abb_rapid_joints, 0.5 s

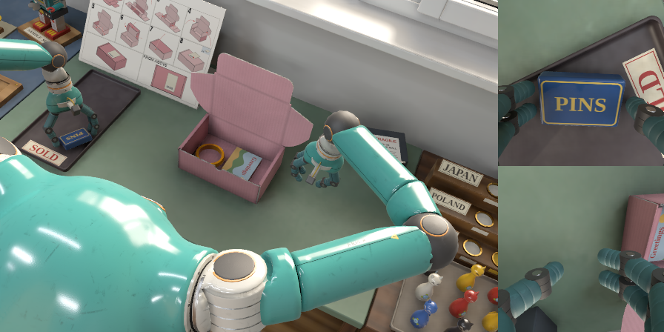R joints 92 73 -74 104 90 -70 -39, 529 -228 903, 17 14 -98, -2 99 14, 32, tips 0 -25 145, 12 23 146, -12 24 146. L joints 67 87 -70 96 105 -67 -9, 423 400 789, -11 -20 -97, -89 47 1, 84, tips 0 51 145, 12 -50 146, -12 -50 146. Torso joints 442. Base. Camera -273 -330 1861, 61 20 -77, 44 -89 11
T_ROB_R: MoveAbsJ [92.2,73.3,-74.4,104.0,90.2,-69.7,-38.6], vmax, fine, tool0;
T_ROB_R: g_MoveTo 31.6;
T_ROB_R: Set_thumb [0.0,-24.9,145.0];
T_ROB_R: Set_index [11.5,23.4,146.2];
T_ROB_R: Set_middle [-11.5,24.1,146.3];
T_ROB_L: MoveAbsJ [66.6,87.4,-70.5,95.6,104.8,-66.7,-8.7], vmax, fine, tool0;
T_ROB_L: g_MoveTo 84.2;
T_ROB_L: Set_thumb [0.0,51.2,145.4];
T_ROB_L: Set_index [11.5,-50.2,146.5];
T_ROB_L: Set_middle [-11.5,-50.0,146.4];
Set_torso [441.8];
Set_base [0.0,0.0,0.0];

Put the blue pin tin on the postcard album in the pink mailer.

T_ROB_R: g_MoveTo 32.1;
T_ROB_R: Set_thumb [0.0,-24.9,145.1];
T_ROB_R: Set_middle [-11.5,24.3,146.3];
T_ROB_L: MoveAbsJ [66.3,87.0,-70.6,95.6,104.4,-66.3,-8.4], vmax, fine, tool0;
T_ROB_L: Set_thumb [0.0,51.1,146.0];
T_ROB_L: Set_index [11.5,-50.7,146.4];
T_ROB_L: Set_middle [-11.5,-50.4,146.3];
